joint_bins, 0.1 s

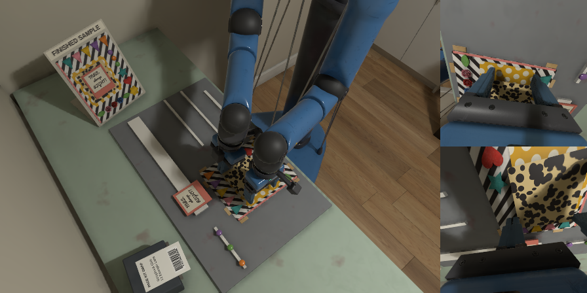R joints -47 35 57 -7 -88 47, 488 189 845, 14 -3 -99, 0 100 -3, 2. L joints 14 4 104 -1 -107 -104, 447 313 848, 1 1 -100, 100 1 1, 77. Torso joints 703. Base. Camera 768 560 1692, -32 -43 -84, -81 59 0

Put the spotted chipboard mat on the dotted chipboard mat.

126 129 125 128 130 130 19 131 126 128 128 130 125 208 128 128 128 128
